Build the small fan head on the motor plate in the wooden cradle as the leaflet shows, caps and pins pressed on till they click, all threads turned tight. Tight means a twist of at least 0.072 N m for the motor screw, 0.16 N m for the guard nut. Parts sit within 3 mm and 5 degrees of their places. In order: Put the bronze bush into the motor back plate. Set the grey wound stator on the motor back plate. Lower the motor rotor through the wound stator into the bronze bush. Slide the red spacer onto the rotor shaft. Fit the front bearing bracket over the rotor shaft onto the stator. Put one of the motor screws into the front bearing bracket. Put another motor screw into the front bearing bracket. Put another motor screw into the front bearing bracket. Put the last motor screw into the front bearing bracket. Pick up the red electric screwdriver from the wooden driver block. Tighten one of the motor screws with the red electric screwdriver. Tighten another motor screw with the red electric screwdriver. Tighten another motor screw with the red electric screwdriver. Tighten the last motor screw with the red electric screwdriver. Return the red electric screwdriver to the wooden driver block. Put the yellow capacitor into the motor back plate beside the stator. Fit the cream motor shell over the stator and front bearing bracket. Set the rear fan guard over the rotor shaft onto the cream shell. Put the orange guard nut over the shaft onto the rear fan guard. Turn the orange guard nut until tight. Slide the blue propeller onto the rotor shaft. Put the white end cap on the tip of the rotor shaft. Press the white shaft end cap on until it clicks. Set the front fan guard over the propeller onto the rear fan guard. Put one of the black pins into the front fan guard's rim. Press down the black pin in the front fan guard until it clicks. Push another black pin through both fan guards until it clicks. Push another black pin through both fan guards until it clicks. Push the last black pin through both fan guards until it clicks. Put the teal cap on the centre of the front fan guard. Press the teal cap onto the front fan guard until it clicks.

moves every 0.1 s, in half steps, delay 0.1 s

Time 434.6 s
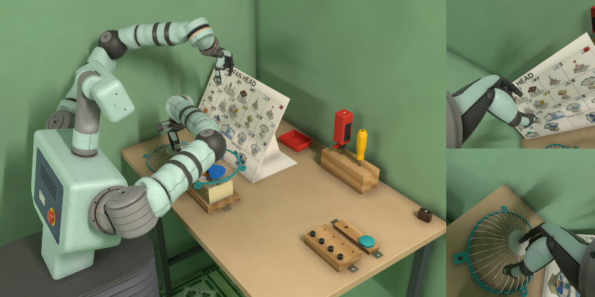C533 R451741620508598481462521590036t513506604i513573605m505537562e485688540 L496677629500600500439500420028t513489604i512432605m505463562e409645626

R499510496
R499508496
R499506498
R499506498
Rt499504500i500501500
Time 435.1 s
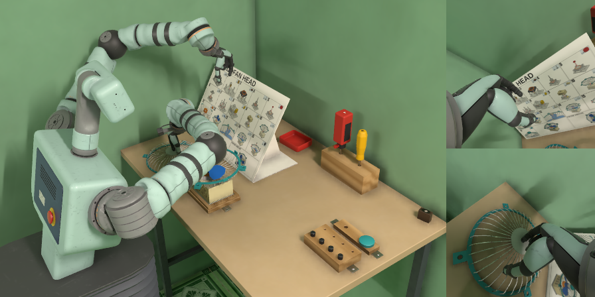C533 R451744620508598481462520590035t513506604i512571605m505537562e485690540 L496677628500600500439500420028t513489604i512432605m505463562e409645626

R498502499t499509500
R498500501t500513500
R498500501t500512500
R498500501t500510500
R498502501t500499500i501496500m500500499
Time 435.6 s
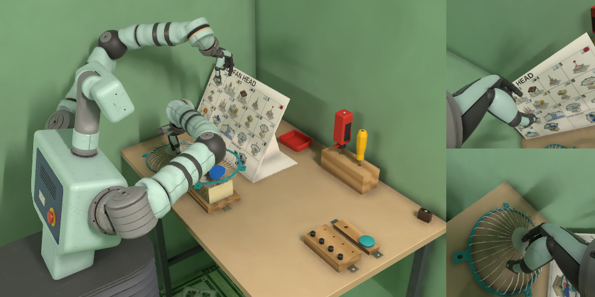C533 R451744620507598481462520590023t513519605i512571605m505537562e484690540 L496677628500600500439500420028t513489604i512432605m505463562e409645626

R497502503t501499499i501493499m500500497
R497502503
R498502501m500500497
Rm500500497
hold
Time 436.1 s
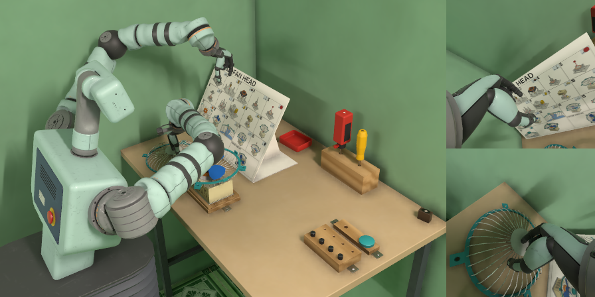C533 R450744622507598482462520590019t513519604i513565605m505537559e483690541 L496677628500600500439500420028t513489604i512432605m505463562e409645626

Rm500500497
hold
Rm500500498
Rm500501498
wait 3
Le504496495
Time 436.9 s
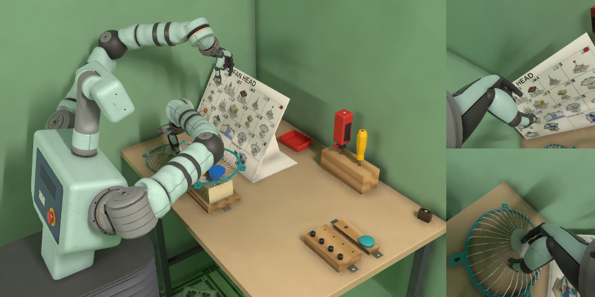C533 R450744622507598482462520590020t513519604i513565605m505538554e483690541 L496677628500600500439500420028t513489604i512432605m505463562e409645626

Le497480482
Le494466469
Le495460461
L499496498e496460457
Le499464454
